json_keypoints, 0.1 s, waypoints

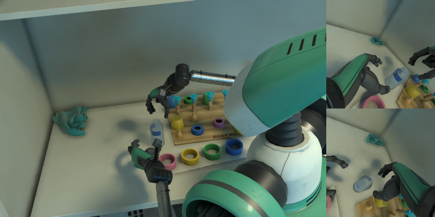R 595 -195 139, 2 0 -100, 100 10 2, 52, tips 15 13 124, 24 80 125, 6 80 125, -10 41 65, -22 39 59. L 556 -79 71, 40 -85 -34, -90 -43 0, 74, tips 15 -2 124, 24 -91 126, 6 -91 125, -10 -40 66, -22 -39 59. Base. Camera -126 545 883, 56 -60 -57, -76 -65 -6
{"right": {"points": [593.4, -194.9, 259.0, 559.7, -198.8, 138.5, 631.0, -191.8, 139.6], "thumb": [15.0, 13.3, 124.5], "index": [23.6, 80.1, 125.5], "middle": [5.8, 79.9, 125.2], "ring": [-9.9, 40.7, 64.8], "little": [-21.7, 38.6, 59.1]}, "left": {"points": [507.3, 22.6, 111.5, 513.1, -99.7, 71.1, 598.2, -59.3, 70.8], "thumb": [15.3, -1.9, 124.3], "index": [23.9, -91.0, 125.5], "middle": [5.8, -91.2, 125.3], "ring": [-9.7, -40.3, 66.3], "little": [-21.6, -38.8, 59.4]}, "base": [0.0, 0.0, 0.000]}

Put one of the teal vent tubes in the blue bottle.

{"right": {"points": [620.6, -286.5, 262.5, 586.3, -291.3, 142.2, 657.5, -283.7, 142.9], "thumb": [15.0, 13.0, 124.5], "index": [23.6, 80.7, 125.5], "middle": [5.8, 80.0, 125.2], "ring": [-9.9, 40.2, 65.7], "little": [-21.5, 38.7, 59.6]}, "left": {"points": [507.7, 22.6, 112.2, 512.9, -99.5, 71.4, 597.9, -59.7, 71.2], "thumb": [15.3, -2.7, 124.3], "index": [23.6, -91.2, 125.6], "middle": [5.8, -91.0, 125.3], "ring": [-9.8, -40.4, 66.2], "little": [-21.5, -38.8, 59.3]}}
